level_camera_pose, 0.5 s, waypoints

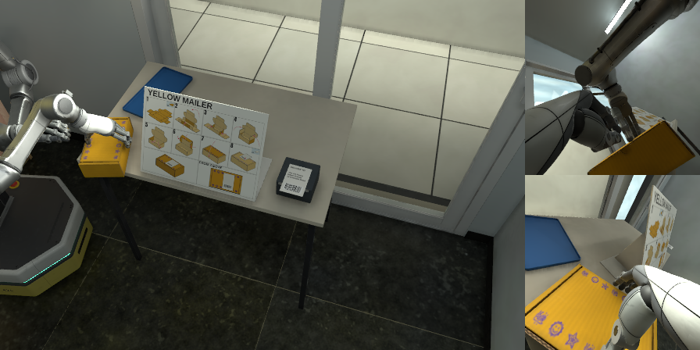R -545 1222 1104, -10 99 14, 99 9 8, 104, tips 8 -14 130, 25 118 132, 6 118 133, -11 118 128. L -685 1199 1095, 91 43 1, -43 91 0, 0, tips 18 -46 134, 25 -57 135, 7 -55 135, -11 -55 131. Base. Camera 2090, -1 79 61, 100 1 0
R364806526490599514599509508104t500500500i500500500m500500500r500500500 L329800524591543501457591500000t500500500i500500500m500500500r500500500 B500500500

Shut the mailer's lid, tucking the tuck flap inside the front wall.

R364807526496599514600503508104t500502501 L328800524t501495499i499501500m500499501
